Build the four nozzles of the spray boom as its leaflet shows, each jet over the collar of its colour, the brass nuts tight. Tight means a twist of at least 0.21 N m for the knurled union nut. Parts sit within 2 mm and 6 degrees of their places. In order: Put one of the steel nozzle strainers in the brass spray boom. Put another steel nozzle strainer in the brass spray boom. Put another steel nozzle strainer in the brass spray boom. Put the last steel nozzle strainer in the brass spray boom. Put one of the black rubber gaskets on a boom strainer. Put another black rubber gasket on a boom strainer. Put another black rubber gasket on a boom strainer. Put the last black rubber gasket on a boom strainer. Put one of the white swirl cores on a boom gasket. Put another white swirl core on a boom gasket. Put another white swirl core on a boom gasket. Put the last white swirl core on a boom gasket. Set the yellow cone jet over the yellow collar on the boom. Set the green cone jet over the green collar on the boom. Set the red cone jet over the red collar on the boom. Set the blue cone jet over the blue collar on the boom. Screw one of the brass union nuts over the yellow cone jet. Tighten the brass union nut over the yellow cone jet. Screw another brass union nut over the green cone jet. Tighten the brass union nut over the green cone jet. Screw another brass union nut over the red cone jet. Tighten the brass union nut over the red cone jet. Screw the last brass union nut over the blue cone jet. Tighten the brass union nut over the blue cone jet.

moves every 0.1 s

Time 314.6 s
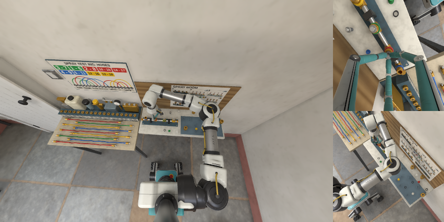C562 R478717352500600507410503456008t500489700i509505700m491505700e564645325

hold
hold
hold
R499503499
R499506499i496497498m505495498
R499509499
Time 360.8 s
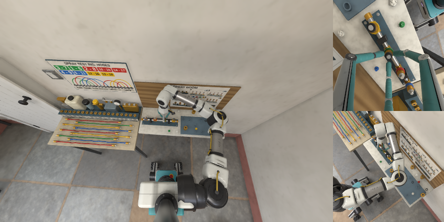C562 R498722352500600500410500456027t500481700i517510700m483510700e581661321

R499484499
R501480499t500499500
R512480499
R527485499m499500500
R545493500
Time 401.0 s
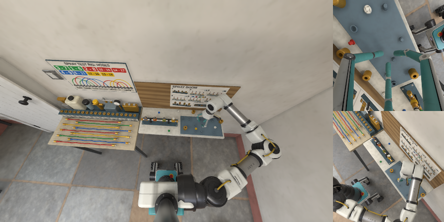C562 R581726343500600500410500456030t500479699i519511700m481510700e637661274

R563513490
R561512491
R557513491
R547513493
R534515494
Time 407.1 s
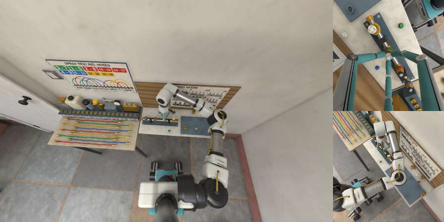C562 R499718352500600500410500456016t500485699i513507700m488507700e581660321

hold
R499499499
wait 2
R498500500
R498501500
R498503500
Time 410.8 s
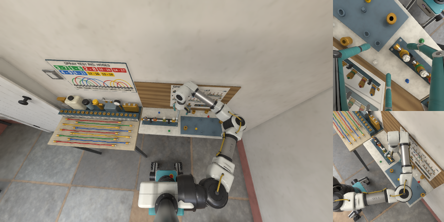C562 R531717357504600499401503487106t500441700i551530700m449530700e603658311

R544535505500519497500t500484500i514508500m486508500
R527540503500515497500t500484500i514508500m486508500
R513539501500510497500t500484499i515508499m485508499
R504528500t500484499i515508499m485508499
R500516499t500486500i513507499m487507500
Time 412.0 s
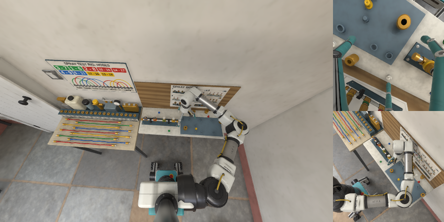C562 R543734358507600498400507507175t500403699i584548699m417548699e609665307

R498512499
R499512499
R499510499
R499508499
R499505499
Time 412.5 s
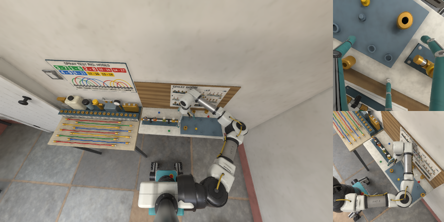C562 R543739358507600498400507507175t500403699i584548699m417548699e608667306

R499503498
R499501493
R498500486
R497500481
R497499479499501500500
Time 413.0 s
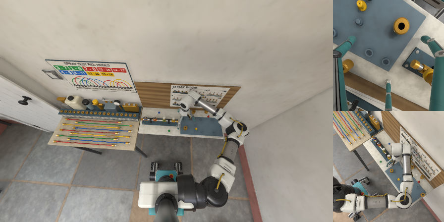C562 R542740354507600498400507507175t500403699i584548699m415549699e610668305

R496496480496501498500m502499501
R495493483493501497500
R495493488493500497500m503499502
hold
R499495497
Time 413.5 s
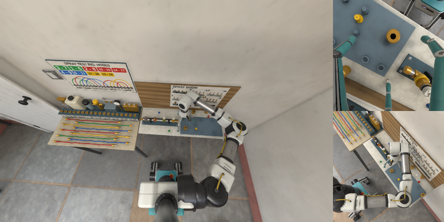C562 R541738349509599492401510507175t500403699i584548699m415549699e609668306

R500493498m503499501
R499488499
R499484499m500499500
R499486499m499500499
R499491499
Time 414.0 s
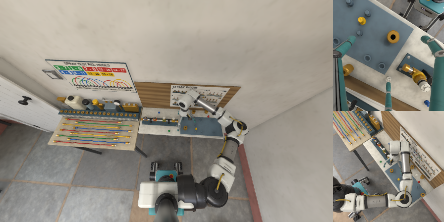C562 R541734349510599491401510507175t500403699i584548699m417547700e609666307

hold
hold
hold
R501493500500498500500t500503500i497498500m503499500
R504488501501496501500t500509500i492496500m507496500
R513486504501490503500t500512500i489494500m510494500
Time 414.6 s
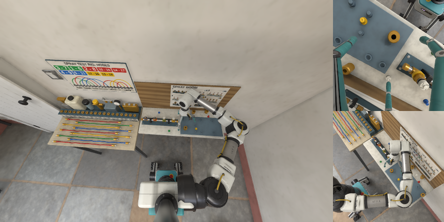C562 R541732349510599491401510506174t500406700i581546699m420547700e609665306

R523488508501484505500t500512500i489494500m510494500
R534493512501479507500t500512500i489494500m510494500
R540497515502475508500t500512500i489494500m510494500
R544500516503473508500t500511500i489494500m510494500
R545501516504472508500t500512500i489494500m510494500
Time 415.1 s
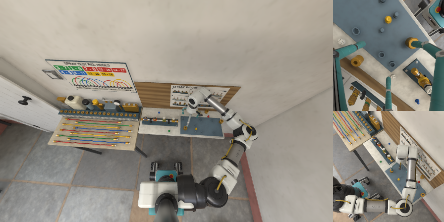C562 R553729353503600495402502480132t500428700i562536699m437536700e619664298

R545502516504471507500t500512500i489494500m510494500
R544502516504471507500t500510500i495497500m509495500e522498475
R541503515505474506500t500505500i496497500m504498500
R536505514505477505500i497498500m502499500
R526508510504484504500t500504500i492496500m506497500
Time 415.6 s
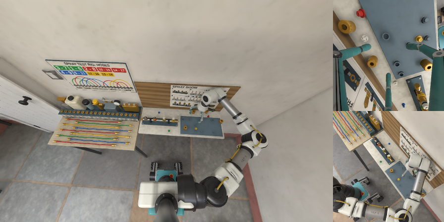C562 R572731362492600500420494441102t500443700i549528699m450529700e628663288

R517509506502490502500t500502500i497499500m503498500
R508507503t500499500i502501500m499500500
Rt500498500m498501500
hold
hold
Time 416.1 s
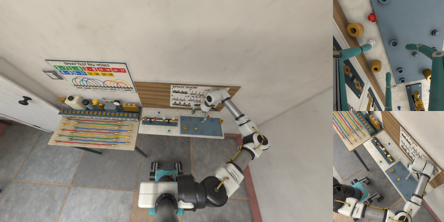C562 R576734364490600501426493434100t500444700i549528699m452528700e629664286

hold
R500503499
R500508499
R500512499
R500512499
R499510499
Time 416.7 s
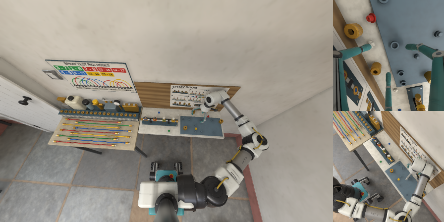C562 R576738364490600501425493434100t500444700i549528699m452528700e629666286

R499508499
R499505499
R498503499
R494501498
R489501497
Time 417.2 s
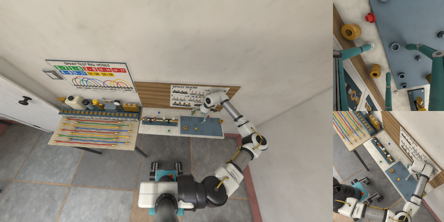C562 R576740364491600501425494434100t500443699i549528699m452528700e629667286

R485500497t500501500
R484500497
R488500497
R493500498
R497497499
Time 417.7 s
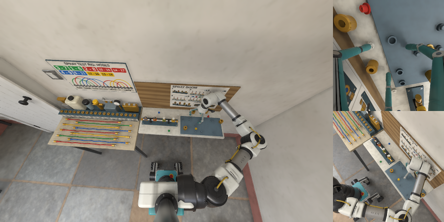C562 R572740363491600501425494434100t500443699i549528699m452528700e627667288

R498494499
R498488499t500502500
R498483499t500501500
R499485499t500499500
Rt500499500
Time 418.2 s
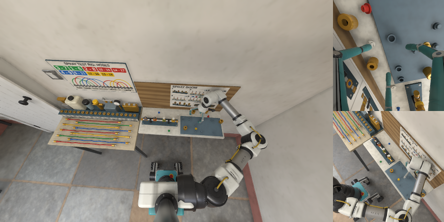C562 R571737363490600501425493434099t500444699i549528699m452528700e627666288

hold
R499498499
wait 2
R503491498500504501500t500506500i495497500m505498500
R508485497500510503500t500511500i490494500m510495500
R521482495499518506500t500512500i489494500m510494500
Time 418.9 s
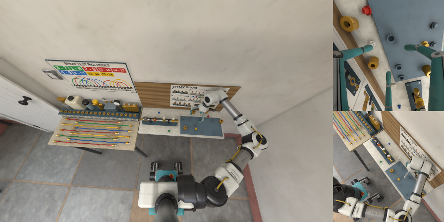C562 R572733363489599501423492437087t500450699i543525699m457525700e628665287

R534486491498525509500t500503500i497498500m503498500
R544492490497529511500t500505499i494497499m506496499
R547497489497530511500t500501500i499500500m501500500
R539504490497525509500t500505500i494497500m505497500
R528508493497518507500t500501501i500499501m500500501
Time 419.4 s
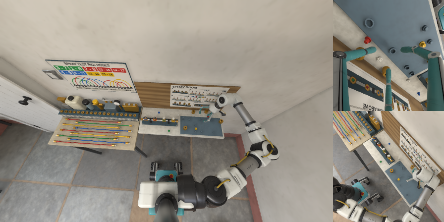C562 R586730360478597504408480467072t500457699i536521699m464521699e637664273

R514508496t500504500i495497500m506497500
R506504498t500499500i502501500m499500500
R501500499500501500500i502501500
hold
Rm499501500
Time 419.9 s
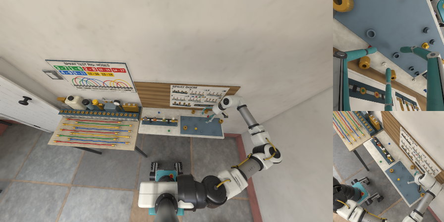C562 R591733359473596504406475478069t500459699i535520699m465520700e638665270

hold
R498501499
R498506499
R498510498
R498512499
R499511499
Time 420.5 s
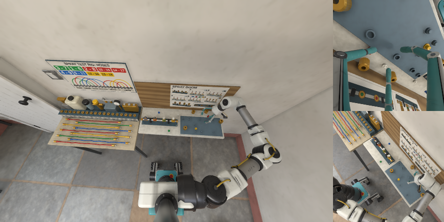C562 R591736359474596505406475478070t500459699i536521699m465521700e638666270

R499509499
R499506499
R499503499
R499501500
R499500501
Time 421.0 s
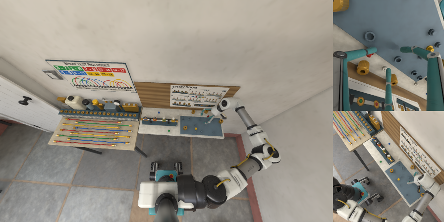C562 R591739359474596505406475478070t500459699i536521699m465521700e638667270

R499500502
R499499503
R499499504
R500499504
R500499504
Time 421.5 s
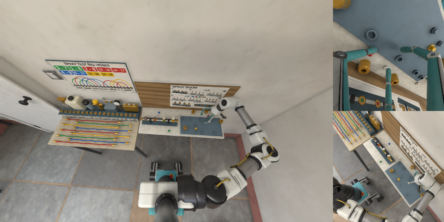C562 R591739361474596505406475478069t500459699i536521699m465521700e637667272

R499500504
R499501504
R499502504
R499504503t500498501
R499505503
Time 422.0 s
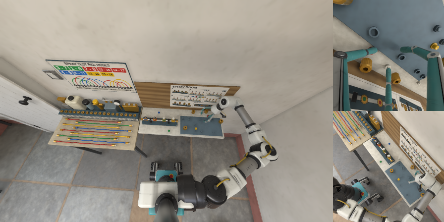C562 R592739363474596505405476478069t500459699i536521699m465521700e636668274

R499505503
R499503503t500499500
hold
R499502502
R499500500t500496501
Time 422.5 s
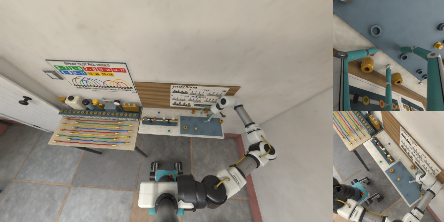C562 R592740364474596505405476478068t500461699i536521699m465521700e636668275

R499497499
R499492499t500495501
R499486499e501494501
R499484499
Rt500501499
